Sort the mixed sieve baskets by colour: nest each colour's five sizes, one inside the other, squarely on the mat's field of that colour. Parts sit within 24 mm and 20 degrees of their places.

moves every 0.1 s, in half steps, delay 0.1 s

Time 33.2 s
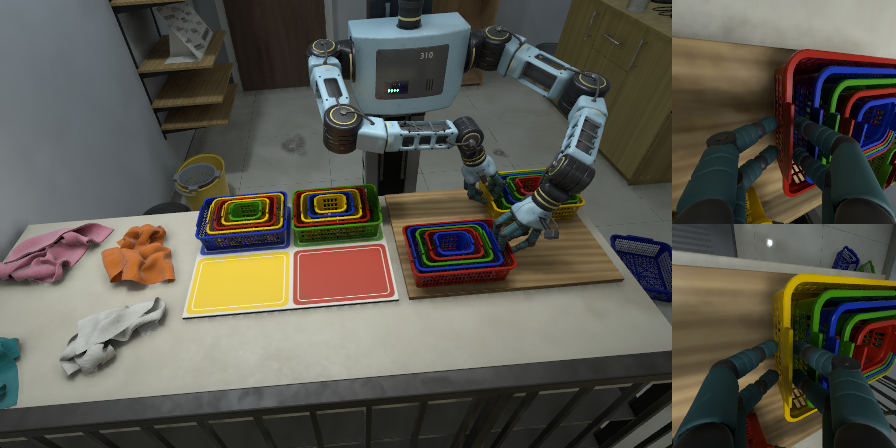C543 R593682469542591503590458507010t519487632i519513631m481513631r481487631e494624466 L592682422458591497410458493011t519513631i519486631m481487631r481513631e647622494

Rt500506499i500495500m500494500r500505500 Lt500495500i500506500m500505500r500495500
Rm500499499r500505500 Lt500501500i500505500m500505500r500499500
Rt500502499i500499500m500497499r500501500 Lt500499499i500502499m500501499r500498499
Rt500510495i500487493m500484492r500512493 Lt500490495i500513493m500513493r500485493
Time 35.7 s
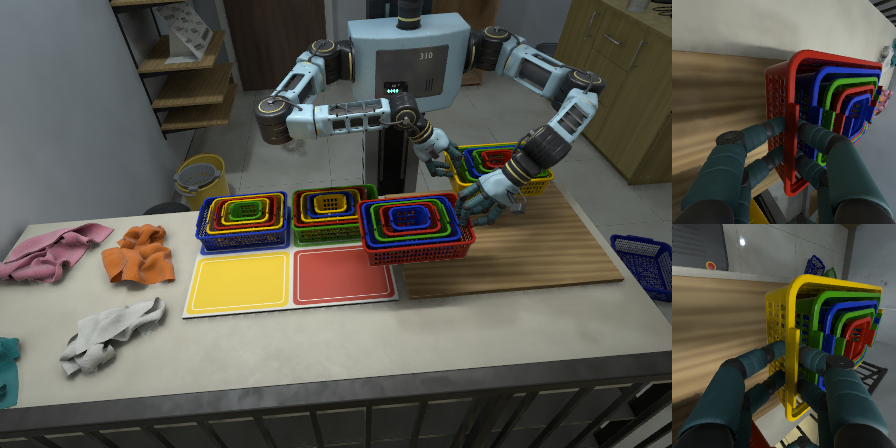C543 R561657466560580504579439506000t519496629i519509631m481508631r481496629e454618470 L560657420440580496420440494000t519508630i519495629m481495629r481508631e638617486

R342500492i500466474m500465474 L343498491
R342500492e379486613 L343504491
R342502492e388478624 L350512492t500478487i500527482r500466475
R345500492 L374520494
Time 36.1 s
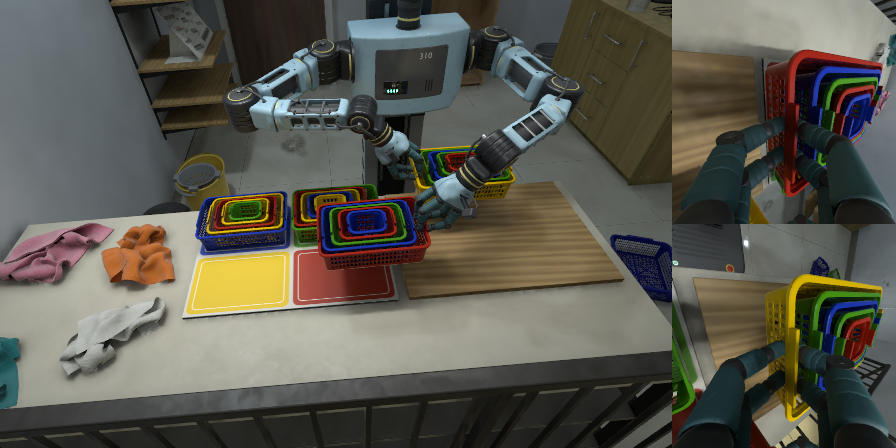C543 R536657465560580505579439506000t519496629i519509631m481508631r481496629e433617485 L536657417441580496420440493000t519508630i519495629m481495629r481508631e622616478

R345500492 L407524497
R346500494 L443520498
R347500492
R347498492
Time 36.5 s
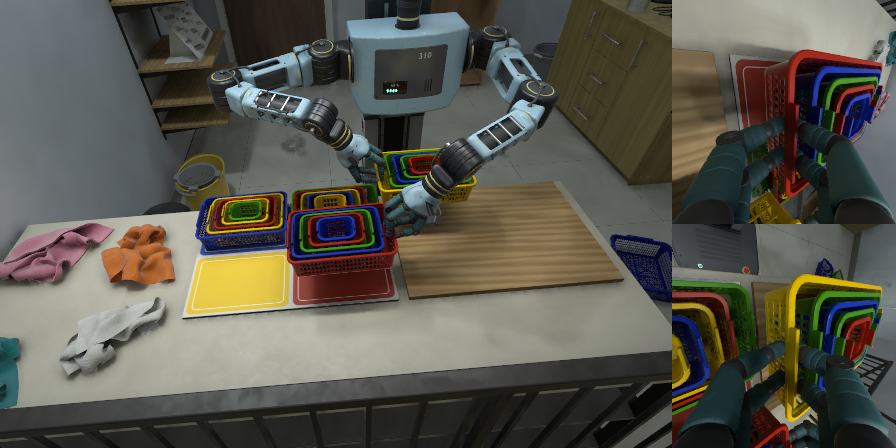C543 R512657463560579505579439506000t519496629i519509631m481508631r481496629e419614504 L521661417441580496420440494000t519508630i519495629m481495629r481508631e608617475

R350500492 L500500503
R369498494
R397500495t500518490r500526483 L503498503498500504500
R435498498
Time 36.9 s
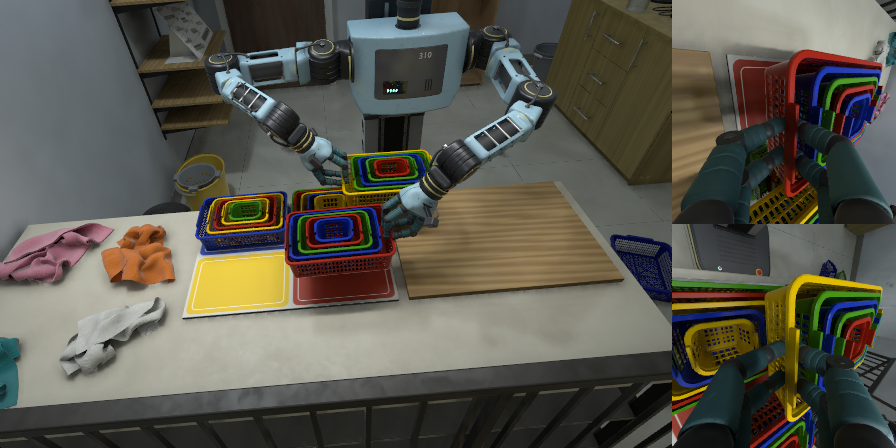C543 R490657461560580505579439506000t519496629i519509631m481508631r481496629e414609521 L520662416440580495420440494000t519508630i519495629m481495629r481508631e607617475

hold
hold
hold
hold
